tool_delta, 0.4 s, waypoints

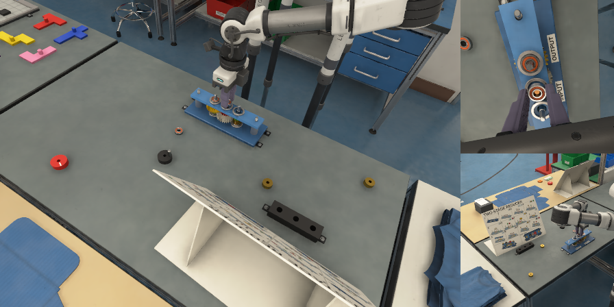R 42 572 642, -1 100 0, 50 0 86, 25. Base. Camera 662, 7 79 61, 100 -9 0

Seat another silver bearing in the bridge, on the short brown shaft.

R500499508500500501475 B500500500
